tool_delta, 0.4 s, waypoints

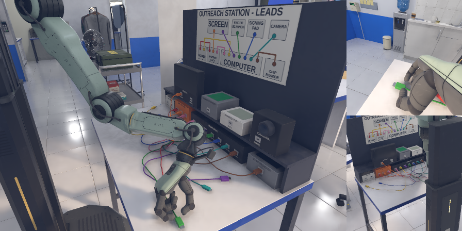R 7 552 468, 19 89 -41, -91 -1 -42, 12, tips 22 34 129, 23 78 131, 8 52 90, -14 48 80. Camera 566, -1 42 91, 100 1 0

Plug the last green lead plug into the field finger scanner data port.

R496500519500500500501t500500500i500500500m500500499r500500500
